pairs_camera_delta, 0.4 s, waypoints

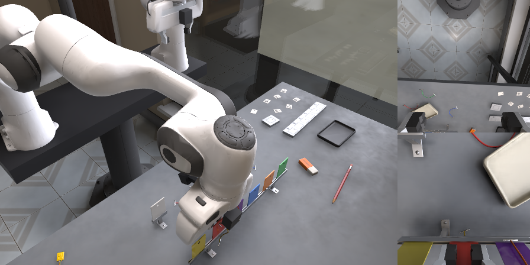R 33 195 670, -9 70 71, 71 -46 54, 14. L -68 -302 918, 0 76 65, 66 -49 57, 80. Camera 1458, 0 -76 -65

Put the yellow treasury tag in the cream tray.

R: position x=+0 y=-5 z=-5 grip=+6 | L: position x=+0 y=+0 z=+0
